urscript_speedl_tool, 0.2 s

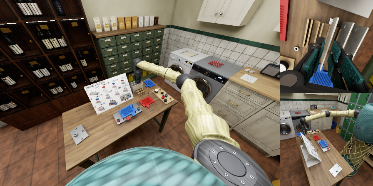R -24 662 857, 0 100 -1, -55 1 83, 18. Base. Camera 817, 0 70 71, 100 0 0

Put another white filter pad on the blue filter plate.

speedl(in_tool([-0.025, 0.019, 0.018, 0.00, 0.00, 0.00]), a=5)
rq_move(213)
set_base([0.000, 0.000, 0.00])
